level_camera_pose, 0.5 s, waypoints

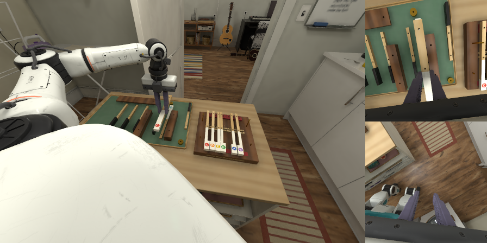R 372 275 -138, 0 100 0, 66 0 -75, 40. L -91 401 487, -1 100 0, 99 1 -16, 21. Base. Head 48 44. Camera 1350, 0 70 72, 100 0 0
R593569215500600500566500425040 L477600372499600500599501484021 B500500500 E500500

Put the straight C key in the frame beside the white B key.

R593569215500600501566500425040 L522600363500600500599500483000
